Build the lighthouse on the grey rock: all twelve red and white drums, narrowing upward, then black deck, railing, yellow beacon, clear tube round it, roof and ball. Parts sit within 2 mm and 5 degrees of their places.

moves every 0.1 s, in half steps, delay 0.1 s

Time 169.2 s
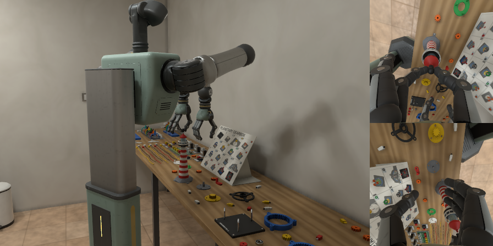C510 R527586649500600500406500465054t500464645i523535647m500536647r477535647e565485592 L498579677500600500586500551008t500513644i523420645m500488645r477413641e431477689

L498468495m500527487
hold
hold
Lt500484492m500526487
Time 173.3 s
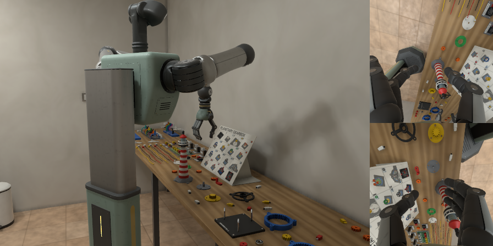C510 R527586649500600500406500465054t500464645i523535647m500536647r477535647e565485592 L460568707500600499586500552054t500537645i523397629m500465647r477401633e392477688

Lr500496496
Lr500499499
hold
L499498496r500497497
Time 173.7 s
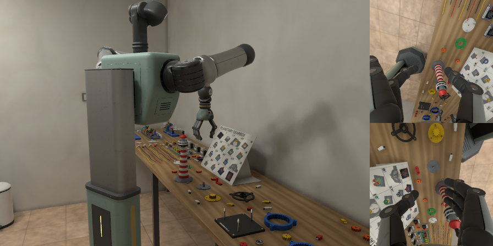C510 R527586649500600500406500465054t500464645i523535647m500536647r477535647e565485592 L459568708500600499585500552054t500537645i523397629m500465647r477399631e391477688

Lr500497498
hold
Lr500499499
hold
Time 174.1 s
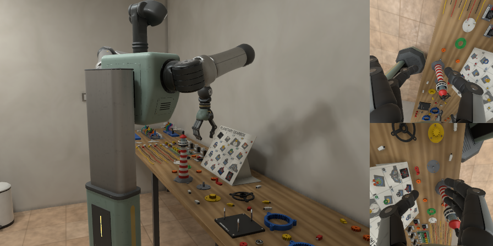C510 R527586649500600500406500465054t500464645i523535647m500536647r477535647e565485592 L459568708500600499585500552054t500537645i523397629m500465647r477397629e391477688

hold
hold
hold
hold
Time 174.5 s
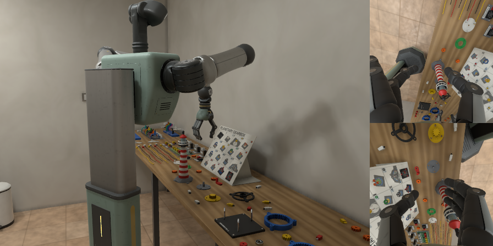C510 R527586649500600500406500465054t500464645i523535647m500536647r477535647e565485592 L459568707500600499585500552054t500537645i523397629m500465647r477397629e391477688

hold
hold
hold
hold
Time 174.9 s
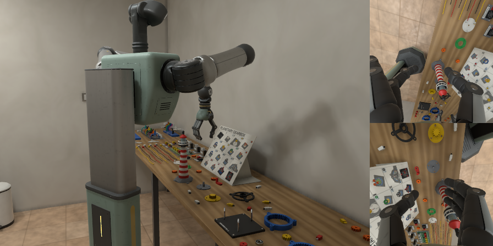C510 R527586649500600500406500465054t500464645i523535647m500536647r477535647e565485592 L459568708500600499585500552054t500537645i523397629m500465647r477397629e391477688

done
